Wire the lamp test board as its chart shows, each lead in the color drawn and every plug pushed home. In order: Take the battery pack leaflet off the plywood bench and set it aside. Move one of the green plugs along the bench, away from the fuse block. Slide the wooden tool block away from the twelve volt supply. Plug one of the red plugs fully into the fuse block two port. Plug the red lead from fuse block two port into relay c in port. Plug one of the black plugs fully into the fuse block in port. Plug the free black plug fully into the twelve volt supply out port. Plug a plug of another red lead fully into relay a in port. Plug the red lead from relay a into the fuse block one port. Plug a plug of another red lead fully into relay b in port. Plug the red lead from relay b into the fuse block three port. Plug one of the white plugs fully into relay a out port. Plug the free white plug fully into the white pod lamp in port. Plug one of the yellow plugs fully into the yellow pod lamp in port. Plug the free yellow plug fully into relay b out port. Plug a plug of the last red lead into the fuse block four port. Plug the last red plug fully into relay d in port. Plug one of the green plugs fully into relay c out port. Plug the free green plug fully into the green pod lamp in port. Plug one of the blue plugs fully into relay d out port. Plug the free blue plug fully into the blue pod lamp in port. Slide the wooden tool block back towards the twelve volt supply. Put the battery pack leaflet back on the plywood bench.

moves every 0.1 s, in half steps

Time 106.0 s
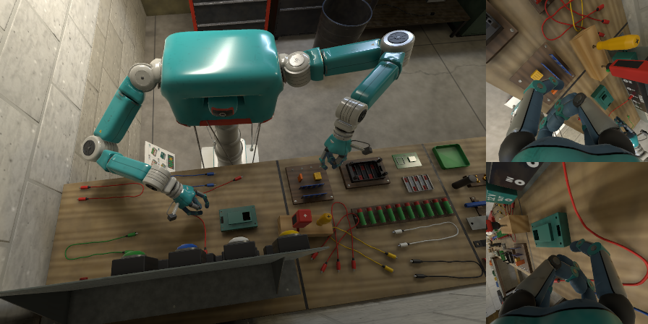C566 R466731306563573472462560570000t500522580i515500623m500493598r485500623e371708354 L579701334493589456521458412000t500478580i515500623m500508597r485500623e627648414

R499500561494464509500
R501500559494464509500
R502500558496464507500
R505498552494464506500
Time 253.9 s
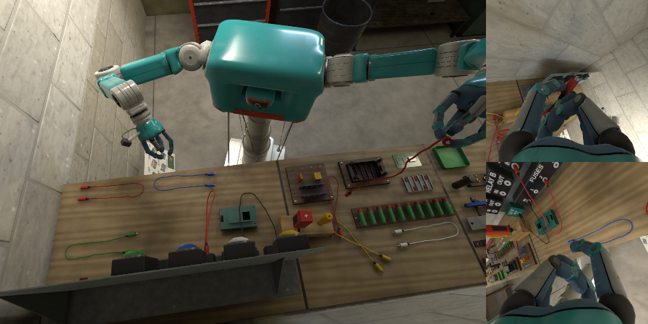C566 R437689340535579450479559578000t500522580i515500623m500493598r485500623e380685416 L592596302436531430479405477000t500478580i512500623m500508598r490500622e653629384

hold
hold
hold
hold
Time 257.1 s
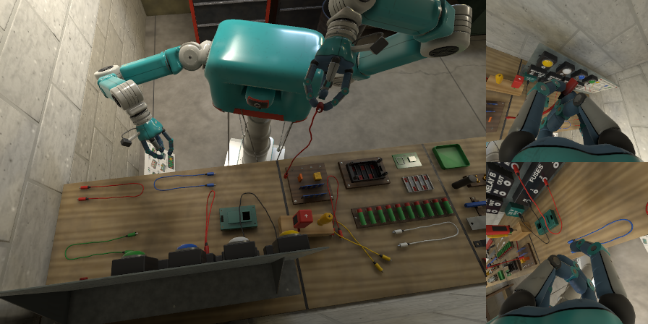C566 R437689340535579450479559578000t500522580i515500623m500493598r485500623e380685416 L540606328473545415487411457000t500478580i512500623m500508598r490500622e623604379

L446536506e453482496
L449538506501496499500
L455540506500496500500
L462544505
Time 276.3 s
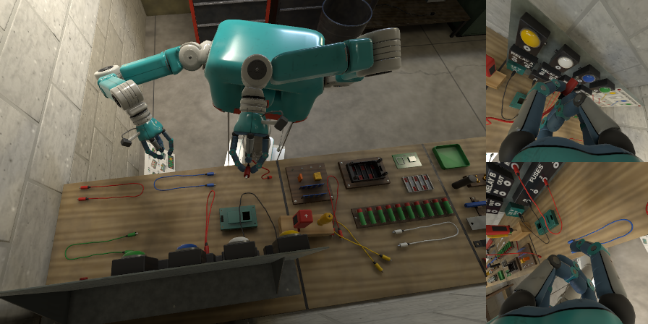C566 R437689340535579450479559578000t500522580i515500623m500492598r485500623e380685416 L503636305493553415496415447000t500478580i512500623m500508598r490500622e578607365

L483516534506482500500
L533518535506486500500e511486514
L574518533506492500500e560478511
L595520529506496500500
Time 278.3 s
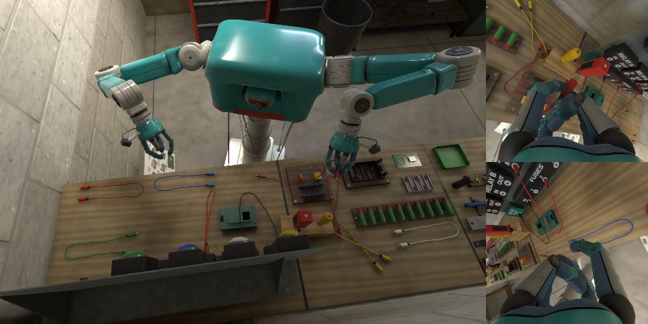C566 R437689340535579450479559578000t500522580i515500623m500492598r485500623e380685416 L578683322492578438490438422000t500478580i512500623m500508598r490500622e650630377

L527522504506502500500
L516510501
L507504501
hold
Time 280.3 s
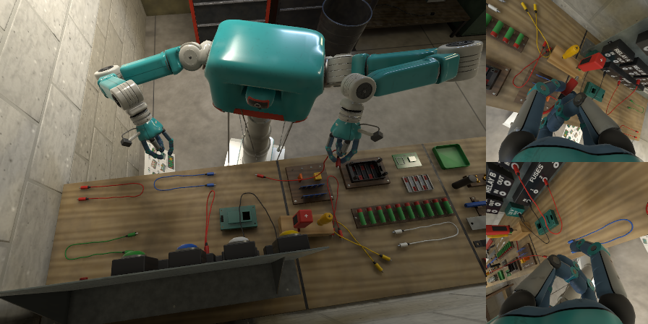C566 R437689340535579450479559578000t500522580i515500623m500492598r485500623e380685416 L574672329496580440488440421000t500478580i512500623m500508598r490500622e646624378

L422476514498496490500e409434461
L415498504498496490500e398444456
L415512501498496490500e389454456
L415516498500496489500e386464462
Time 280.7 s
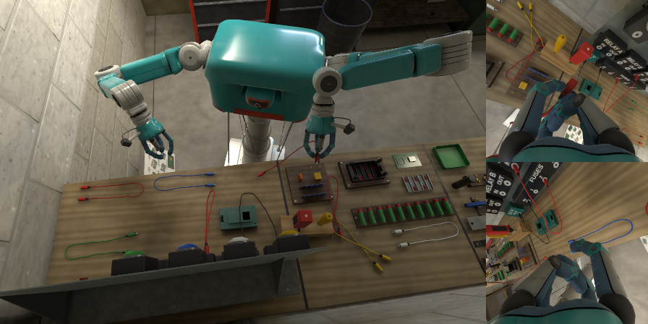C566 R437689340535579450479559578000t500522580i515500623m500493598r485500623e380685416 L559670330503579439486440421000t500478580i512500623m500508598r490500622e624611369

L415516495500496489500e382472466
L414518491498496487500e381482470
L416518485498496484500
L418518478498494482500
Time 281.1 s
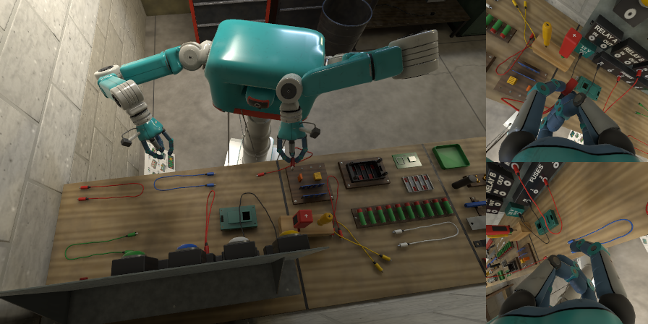C566 R437689340535579450479559578000t500522580i515500623m500493598r485500623e380685416 L538674328515578439482441421000t500478580i512500623m500508598r490500622e598607363

L422520468498494482500
L430524463498492479500
L446528458498492476500
L464536454498492473500
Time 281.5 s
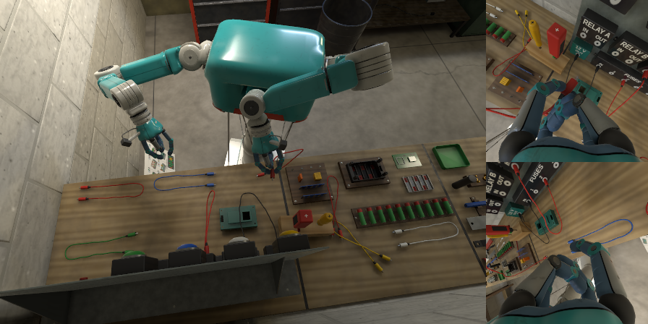C566 R437689340535579450479559578000t500522580i515500623m500493598r485500623e380685416 L524680320531574440478444420000t500478580i512500623m500508598r490500622e574613359

L487542451500490472500
L506546450500490472500
L519548449500490472500
L525550449501490473500
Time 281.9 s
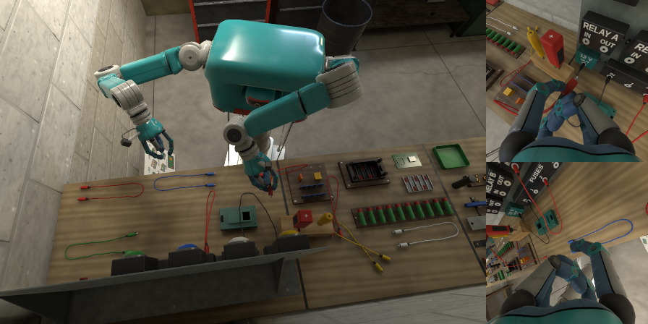C566 R437689340535579450479559578000t500522580i515500623m500493598r485500623e380685416 L524690309550565443472450418000t500478580i512500623m500508598r490500622e561624354

L526550447500492475500
L529550444500492477500
L533548440501494482500
L535544439500496489500
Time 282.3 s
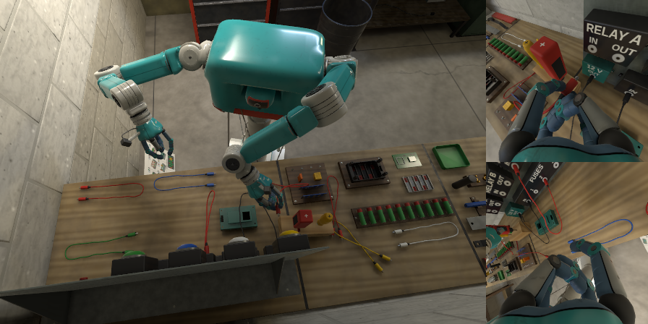C566 R437689340535579450479559578000t500522580i515500623m500492598r485500623e380685416 L531701297564556448470456416000t500478580i512500623m500508598r490500622e555637349

L530532440500498494500
L523520442500500497500
L514506455
L507500470
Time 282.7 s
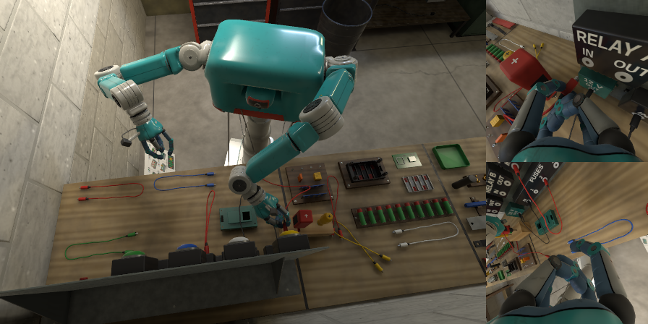C566 R437689340535579450479559578000t500522580i515500623m500493598r485500623e380685416 L536706284566554448469457415000t500478580i512500623m500508598r490500622e556645345

L503496483
hold
L500496500
hold
hold
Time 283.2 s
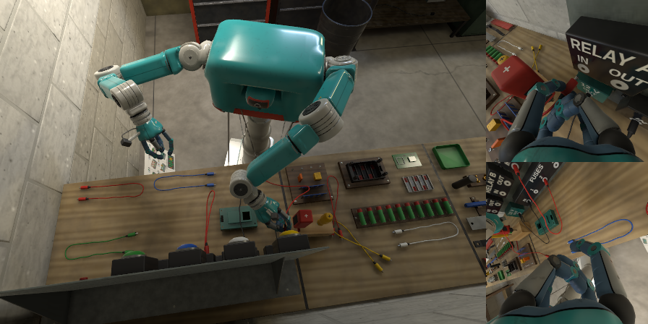C566 R437689340535579450479559578000t500522580i515500623m500493598r485500623e380685416 L536706282566554448469457415000t500478580i512500623m500508598r490500622e556646345

hold
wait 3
Li483500490
hold
hold
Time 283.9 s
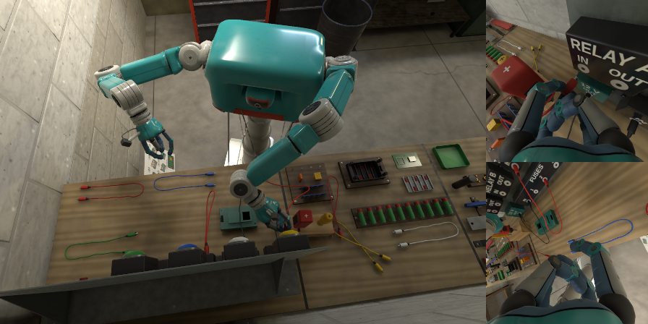C566 R437689340535579450479559578000t500522580i515500623m500493598r485500623e380685416 L536706282566554448469457415000t500478580i511500623m500508598r490500622e556646345

hold
hold
hold
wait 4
L500498497500498500500
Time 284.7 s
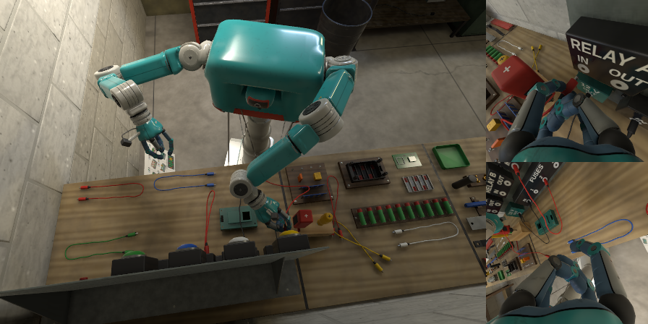C566 R437689340535579450479559578000t500522580i515500623m500493598r485500623e380685416 L536706282566554448469457415000t500478580i511500623m500508598r490500622e556646345

L501496493500496500500
L500496492500496500500
L500496492499496499500
L501496493499496499500
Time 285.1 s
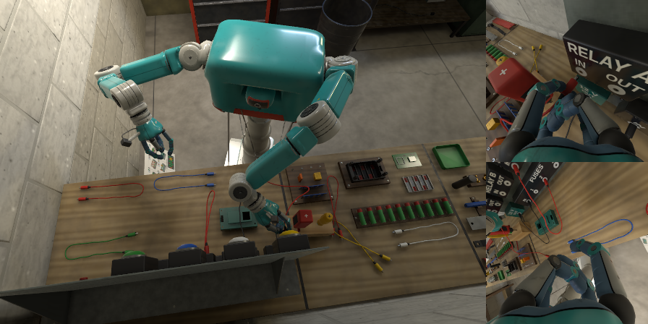C566 R437689340535579450479559578000t500522580i515500623m500493598r485500623e380685416 L536706280567554450471457415000t500478580i511500623m500508598r490500622e555649344

L501494493
L500496492500498500500
L501496493
L501498496
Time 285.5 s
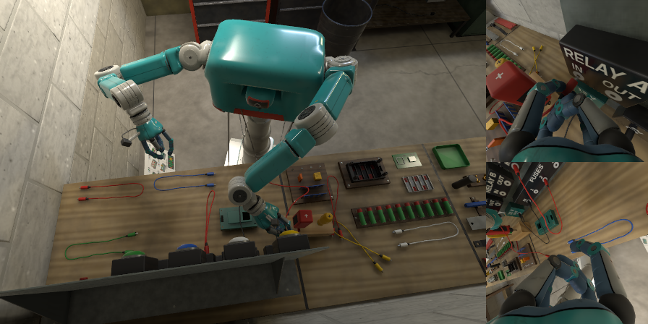C566 R437689340535579450479559578000t500522580i515500623m500493598r485500623e380685416 L536706278569554451473457414000t500478580i511500623m500508598r490500622e554651344

hold
hold
hold
L501496499
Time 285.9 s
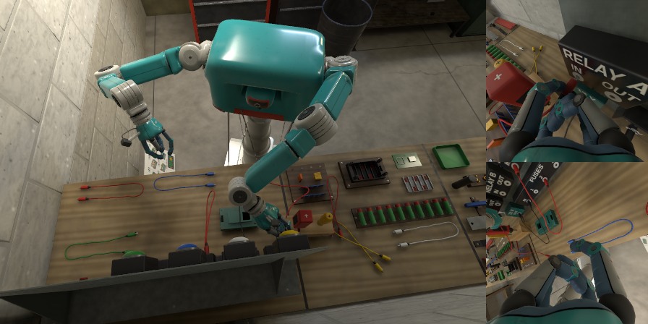C566 R437689340535579450479559578000t500522580i515500623m500493598r485500623e380685416 L536706278568554451473457414000t500478580i511500623m500508598r490500622e554651344

hold
L501496499
hold
hold
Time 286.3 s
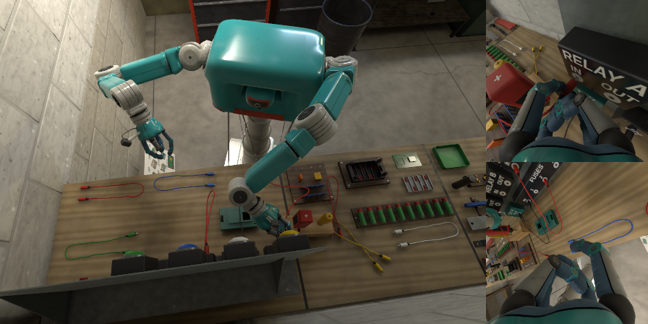C566 R437689340535579450479559578000t500522580i515500623m500492598r485500623e380685416 L536706277568554451473457414000t500478580i511500623m500508598r490500622e554651344

hold
hold
L501498499500500503500
L501498496499500507500
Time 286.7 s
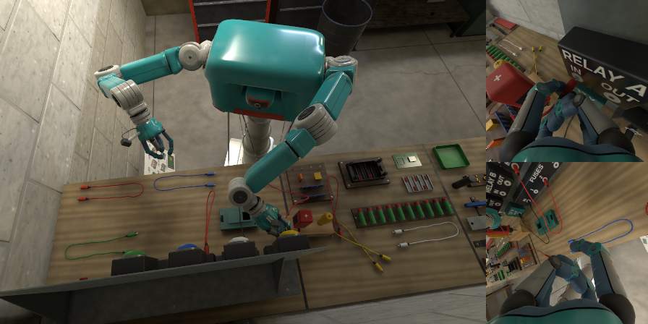C566 R437689340535579450479559578000t500522580i515500623m500493598r485500623e380685416 L536706277568554451473457414000t500478580i511500623m500508598r490500622e554651344

L506496494497500514500
L506494494495500523500
L507494496495500531500
L507494496496500535500
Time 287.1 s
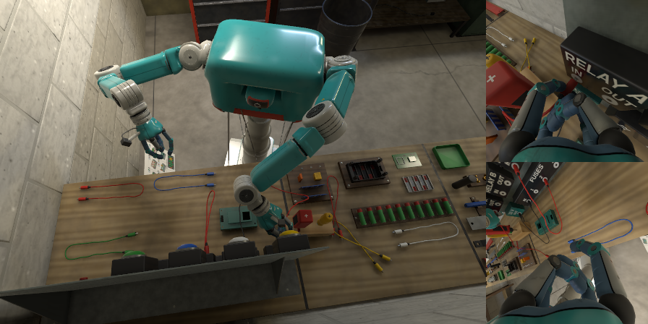C566 R437689341535579450479559578000t500522580i515500623m500493598r485500623e380685416 L536706277559563449480451415000t500478580i511500623m500508598r490500622e560646343

L506496494499500516500
L501498493500500486500
L499500493504500467500
L499500493505500463500
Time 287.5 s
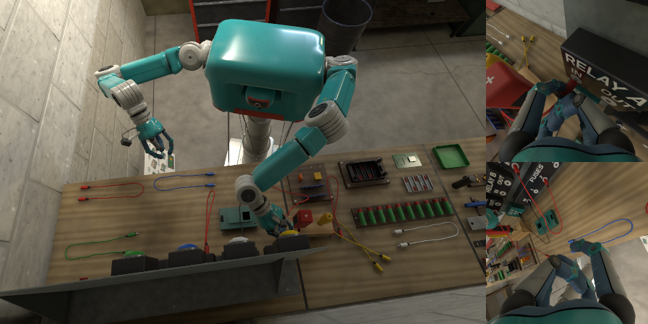C566 R437689341535579450479559578000t500522580i515500623m500493598r485500623e380685416 L536706276561561450478453415000t500478580i511500623m500508598r490500622e558648343

L500500494501500473500
hold
L503498494500500497500
hold
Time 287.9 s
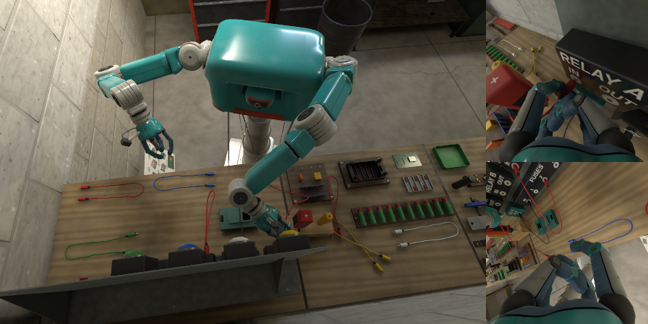C566 R437689341535579450479559578000t500522580i515500623m500493598r485500623e380685416 L536706276568554451473457414000t500478580i511500623m500508598r490500622e553652344

hold
Li490500495m500508496r508500496
Li509500500m500509489r491500499
Li509500499
L503498497i509500499r491500499
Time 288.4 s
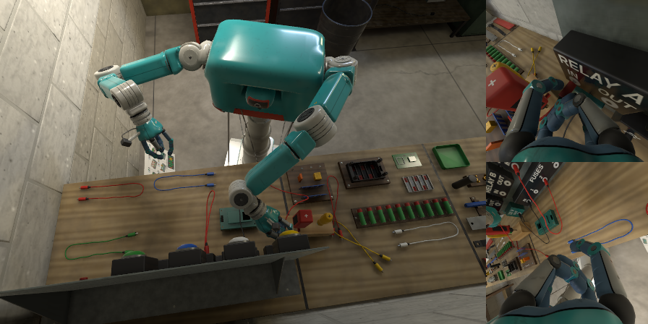C566 R437689340535579450479559578000t500522580i515500623m500493598r485500623e380685416 L537706275568554451473457414000t500478580i517500622m500508599r484500621e554653344

Li504500500r494500501
Li499500501r499500502
Lr502500502
Li497500501
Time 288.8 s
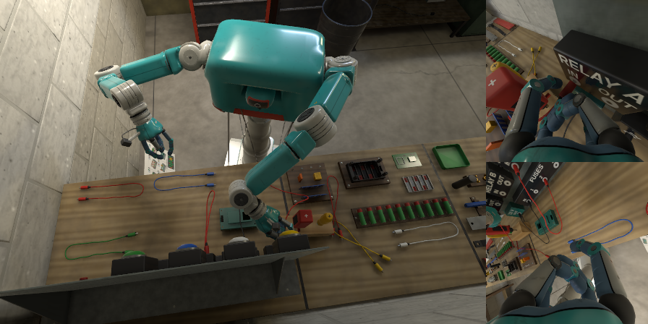C566 R437689340535579450479559578000t500522580i515500623m500493598r485500623e380685416 L537706275568554451473457414000t500478580i519500623m500508598r481500623e554653344

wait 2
Lr501500500
hold
L502498510500504500500
L503498517503508500500
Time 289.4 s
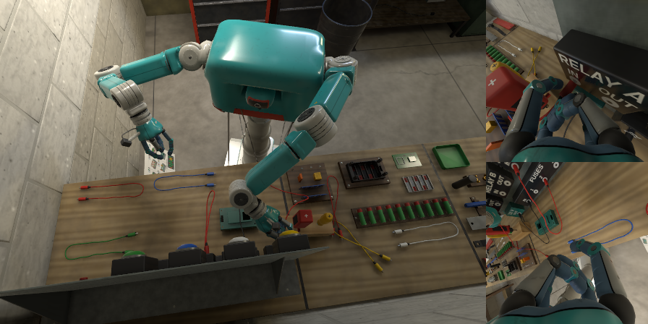C566 R437689340535579450479559578000t500522580i515500623m500492598r485500623e380685416 L536706276568554451472457414000t500478580i517500623m500508598r483500623e554652344

L503498517503510500500
L502498516501508501500
L500498511
hold
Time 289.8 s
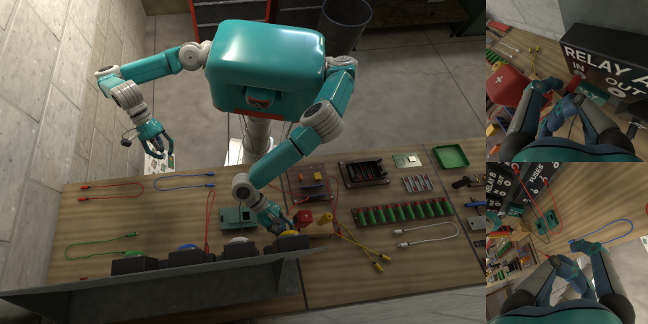C566 R437689340535579450479559578000t500522580i515500623m500493598r485500623e380685416 L537706279565555447467458416000t500478580i517500623m500508598r483500623e557647344

hold
hold
Li486500495r514500495
Li481500490r518500490
Li482500489r518500489
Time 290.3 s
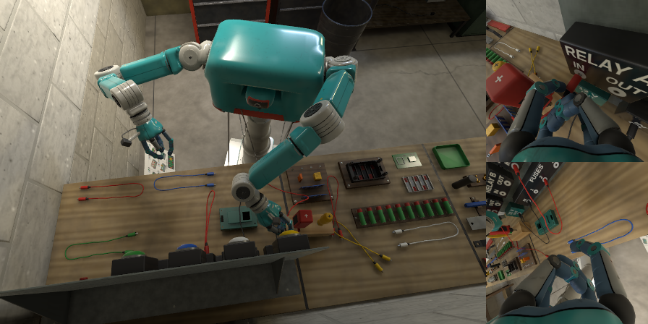C566 R437689340535579450479559578000t500522580i515500623m500492598r485500623e380685416 L537706279565555448467458415000t500478580i509500621m500508598r490500620e557647344

L501496501i483500488r517500488
Li483500488r517500488
Li483500488r517500488
hold
hold
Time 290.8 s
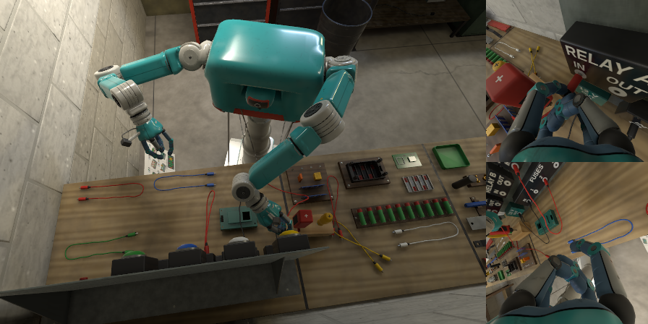C566 R437689340535579450479559578000t500522580i515500623m500493598r485500623e380685416 L537706279565555448467458415000t500478580i508500619m500508598r492500619e557647344

hold
hold
L503500497
L504502493501500501500
L504502490500502508500e504494499
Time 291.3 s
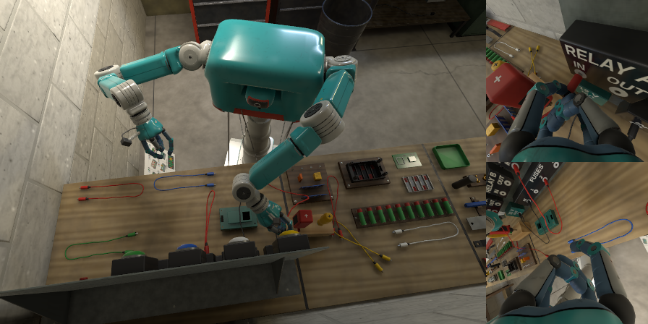C566 R437689341535579450479559578000t500522580i515500623m500492598r485500623e380685416 L537707279564556448468458415000t500478580i508500619m500508598r492500619e557647344

L506498489499500516500e516484498
L505496486497500523500
L507496484496500527500
L505496486495500528500
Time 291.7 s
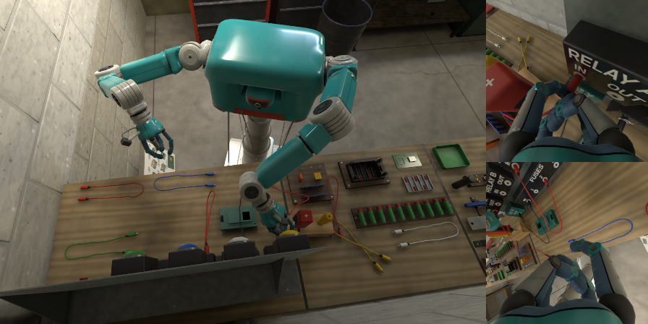C566 R437689341535579450479559578000t500522580i515500623m500493598r485500623e380685416 L538707278554565447475452416000t500478580i507500619m500508598r492500619e562643343

L504496490495500526500
L504496493497500517500
hold
hold
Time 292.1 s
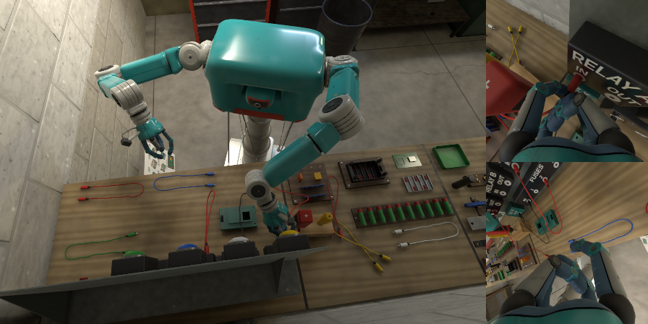C566 R437689341535579450479559578000t500522580i515500623m500493598r485500623e380685416 L537707278548570446480449416000t500478580i507500619m500508597r492500619e567640342

hold
L503498489500500494500
L503500486500500489500
L504500484500500483500
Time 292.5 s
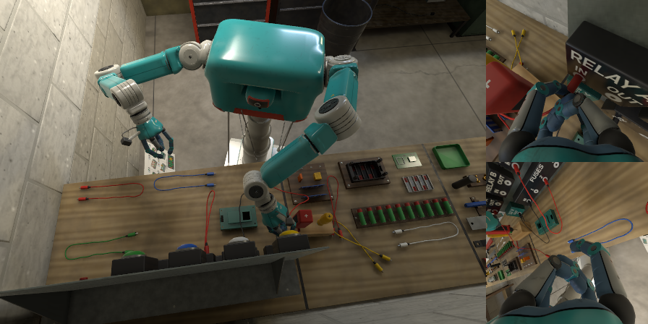C566 R437689341535579450479559578000t500522580i515500623m500493598r485500623e380685416 L537707277551567447477451416000t500478580i507500619m500508598r492500619e565641342

L504500482501500479500
L504500482501500476500
L505500480500500477500
L504500479500502480500
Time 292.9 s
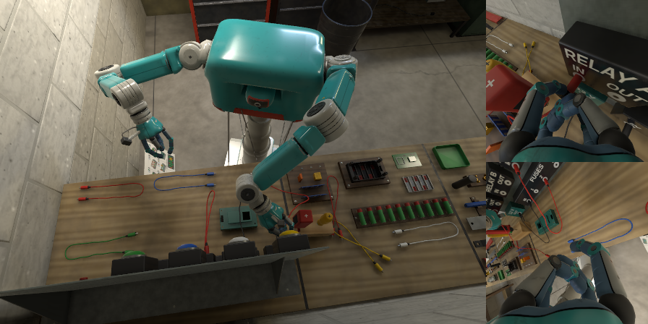C566 R437689341535579450479559578000t500522580i515500623m500493598r485500623e380685416 L537707277562559448470456415000t500478580i508500619m500508598r492500618e559646343

L504498479500502486500
L505498480499500496500
L505498480499500504500
L504496487
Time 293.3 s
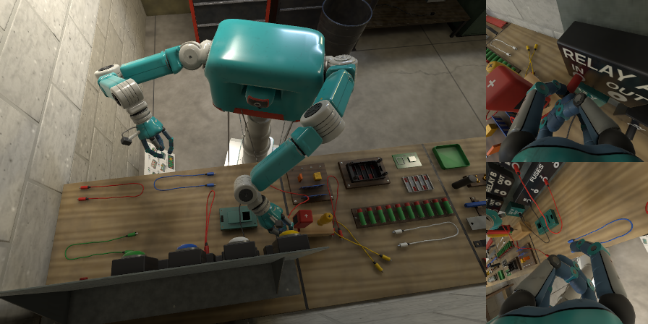C566 R437689341535579450479559578000t500522580i515500623m500492598r485500623e380685416 L538707277563558448469458415000t500478580i508500619m500508598r493500618e557648343

L501496493
L501496496
hold
hold
Li498500498m500508494r501500498
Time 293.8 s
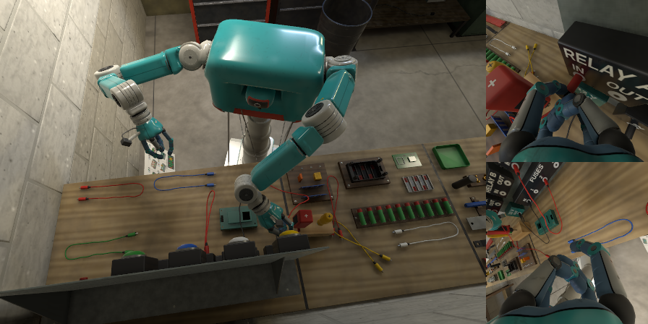C566 R437689341535579450479559578000t500522580i515500623m500493598r485500623e380685416 L538707277563558448469457415000t500478580i508500619m500508598r492500618e558647343

Li509500499m500509489r491500499
hold
Li509500499r491500499
Li509500500r490500500
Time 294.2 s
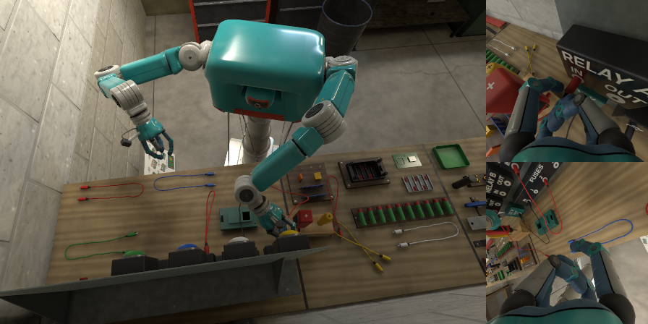C566 R437689340535579450479559578000t500522580i515500623m500492598r485500623e380685416 L538707277562558448469457415000t500478580i515500617m500508597r485500617e558647343

Li503500503r497500503
Li496500503r504500503
Li493500502r508500501
Li496500502r506500502
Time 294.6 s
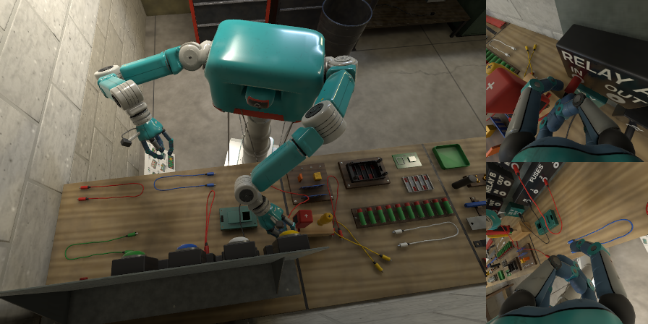C566 R437689340535579450479559578000t500522580i515500623m500493598r485500623e380685416 L538707277563558448469457415000t500478580i515500620m500508598r485500619e558647343

Li499500503r502500503
Lr499500503
Lr499500502
L499496504
L487488516
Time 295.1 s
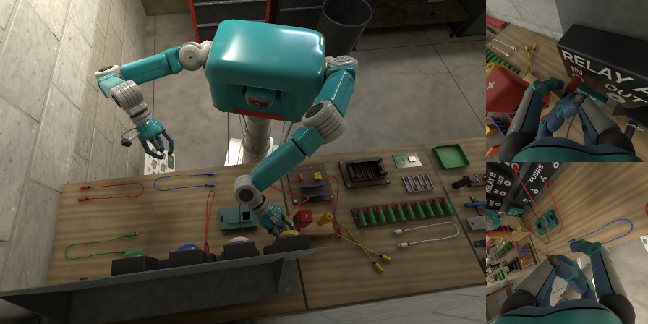C566 R437689340535579450479559578000t500522580i515500623m500493598r485500623e380685416 L537707277563558448469457415000t500478580i515500623m500508597r485500623e558647343

L476476533499502501500
L468464556499510504500
L467456571500518508500
L474458578502526510500
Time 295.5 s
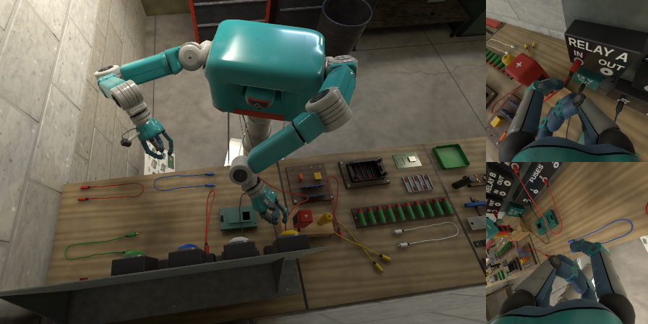C566 R437689340535579450479559578000t500522580i515500623m500493598r485500623e380685416 L530700289555560442462455419000t500478580i515500623m500508598r485500623e559637347

L481462577502532513500
L487468574502536513500
L487472571503536511500
L488480564506534511500
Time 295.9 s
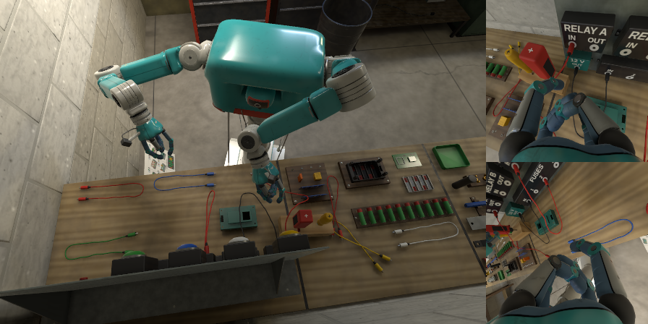C566 R437689340536579450479559578000t500522580i515500623m500493598r485500623e380685416 L527694304532565431446453430000t500478580i515500623m500508598r485500623e568622352

L489488557506534511500
L492500548507536510500e544474509
L493508541509536511500e545482505
L495512537510534510500
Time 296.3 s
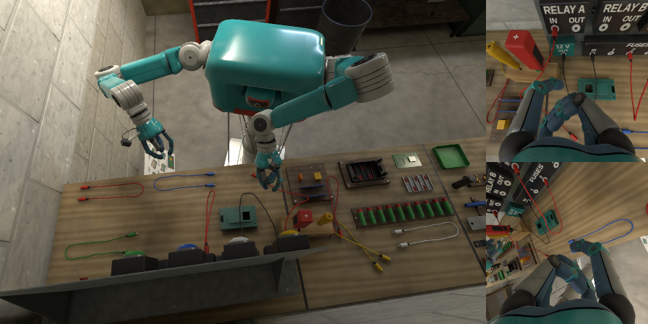C566 R437689340536579450479559578000t500522580i515500623m500492598r485500623e380685416 L524695314508570429434451444000t500478580i515500623m500508598r485500623e578616355

L496516533511534508500
L498518531511536508500
L498518531511536508500
L496518530510536510500
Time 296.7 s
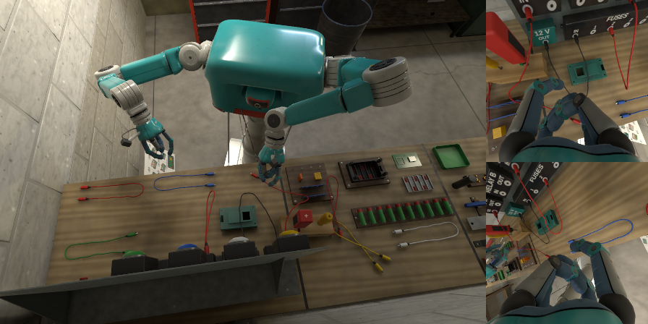C566 R437689340535579450479559578000t500522580i515500623m500493598r485500623e380685416 L523699320486575436423451459000t500478580i515500623m500508598r485500623e589617352

L496518530510534510500
L496520530511536508500e544514490
L496518530511536508500
L496518530510534510500
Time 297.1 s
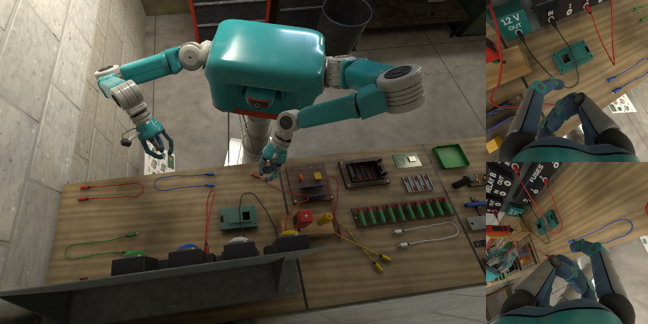C566 R437689340535579450479559578000t500522580i515500623m500493598r485500623e380685416 L521704327465578449418448476000t500478580i515500623m500508598r485500623e598620350

L496518530510534510500
L496518530511536508500
L496518530511536508500
L499522527510536507500e525518494
